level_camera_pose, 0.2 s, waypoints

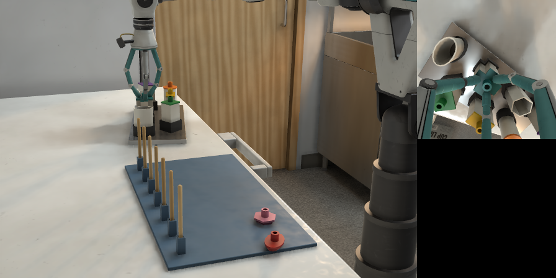R -195 448 1636, -2 100 2, -20 -2 98, 24, tips 0 -18 199, 16 9 199, -16 9 199. Base. Camera 1425, 0 34 94, 100 0 0
R451612659498600502480498598024t500500500i500500500m500500500 B500500500

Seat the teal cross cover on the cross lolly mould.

R451612659498600502480497598034t500495501i504502500m496502501 B500499500
